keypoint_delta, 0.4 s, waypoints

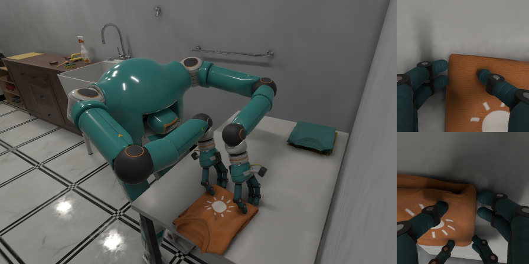R 28 603 647, 18 93 -32, 62 15 77, 38, tips 0 -28 146, 12 26 147, -12 27 147. L 126 602 561, 17 93 -33, -64 -15 -76, 38, tips 0 28 145, 12 -27 146, -12 -27 146. Base. Camera 1408, -3 50 87, 100 6 0

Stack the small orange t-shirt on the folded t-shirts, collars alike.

R500503500498499496503501503t500500500i500501500m500500500 L500504499498499497504500504t500500500i500500500m500500500 B500500500
